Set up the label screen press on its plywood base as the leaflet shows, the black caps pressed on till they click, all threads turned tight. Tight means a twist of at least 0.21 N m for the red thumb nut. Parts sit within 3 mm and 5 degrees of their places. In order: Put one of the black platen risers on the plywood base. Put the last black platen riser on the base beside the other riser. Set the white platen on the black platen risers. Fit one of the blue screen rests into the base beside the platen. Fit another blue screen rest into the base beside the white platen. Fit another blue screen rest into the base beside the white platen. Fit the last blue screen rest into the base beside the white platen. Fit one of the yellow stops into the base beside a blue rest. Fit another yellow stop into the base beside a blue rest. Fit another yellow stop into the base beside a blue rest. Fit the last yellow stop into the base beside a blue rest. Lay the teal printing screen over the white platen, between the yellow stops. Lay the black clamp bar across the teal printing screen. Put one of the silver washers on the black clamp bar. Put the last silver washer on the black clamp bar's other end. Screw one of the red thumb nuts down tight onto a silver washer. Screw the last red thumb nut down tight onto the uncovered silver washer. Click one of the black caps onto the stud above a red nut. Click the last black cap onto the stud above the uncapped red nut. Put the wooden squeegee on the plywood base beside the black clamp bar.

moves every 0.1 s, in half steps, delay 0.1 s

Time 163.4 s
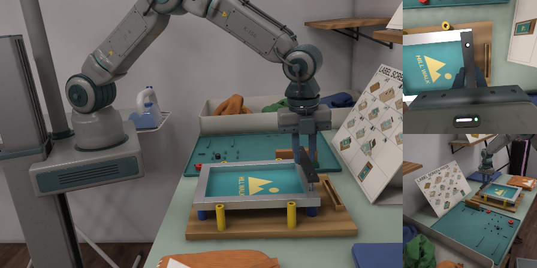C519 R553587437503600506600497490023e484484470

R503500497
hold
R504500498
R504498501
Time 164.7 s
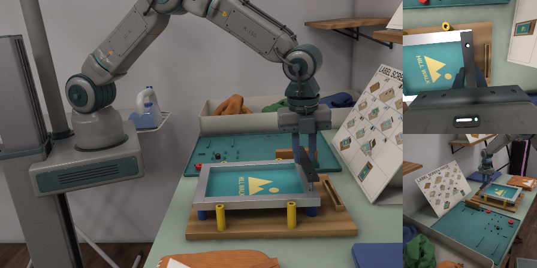C519 R553587437503600506600497491023e484484470

hold
R501500498
hold
hold
R500516500503500500500
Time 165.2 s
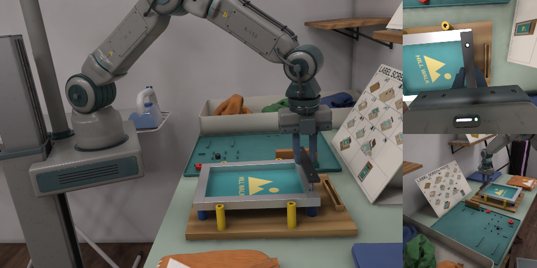C519 R553587437503600506600498491023e485485470

R500530500506500500500
R501530498506500500500
R502522501504500501500
R502518501
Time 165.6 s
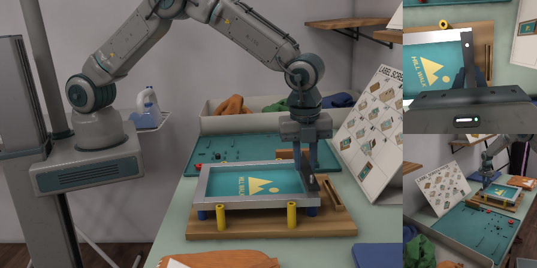C519 R553592437503600509600498491023e486487468

R500518500503500500500
R500512500
R500510500
hold
